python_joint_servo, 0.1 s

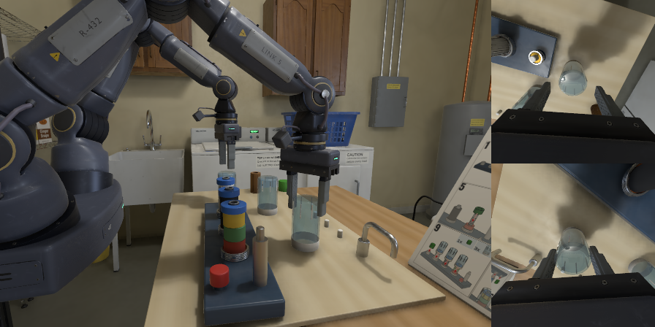R joints -20 52 -29 74 3 58 -32, 577 -187 100, 0 0 -100, -52 85 0, 57. L joints -25 35 -15 97 -13 54 26, 473 128 145, 0 -1 -100, -9 100 -1, 78. Torso joints 571. Base. Camera 315 -646 280, 27 95 -17, 96 -27 0
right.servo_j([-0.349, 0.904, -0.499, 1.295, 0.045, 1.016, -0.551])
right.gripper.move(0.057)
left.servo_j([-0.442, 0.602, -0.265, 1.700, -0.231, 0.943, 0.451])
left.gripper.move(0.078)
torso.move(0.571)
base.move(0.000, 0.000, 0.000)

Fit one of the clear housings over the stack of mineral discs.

right.servo_j([-0.374, 0.833, -0.492, 1.293, 0.007, 1.084, -0.606])
right.gripper.move(0.052)
left.servo_j([-0.443, 0.602, -0.266, 1.700, -0.232, 0.943, 0.451])
